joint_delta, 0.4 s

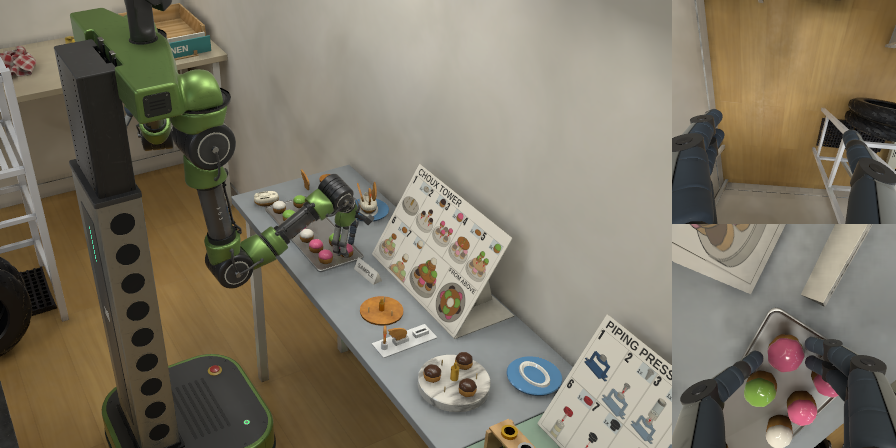R joints -2 -1 117 22 -82 149, 496 -163 34, 0 0 -100, -80 -60 0, 45, tips 0 -32 145, 12 31 147, -12 31 147. L joints 72 31 76 -42 -114 -88, 181 759 57, 0 0 -100, -100 0 0, 126, tips 0 75 145, 12 -74 147, -12 -74 147. Torso joints 575. Base. Camera -483 -1918 1444, 39 73 -55, 88 -48 -1

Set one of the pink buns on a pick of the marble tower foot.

R500498499500503499491t500505500i500495500m500494500 B500500500
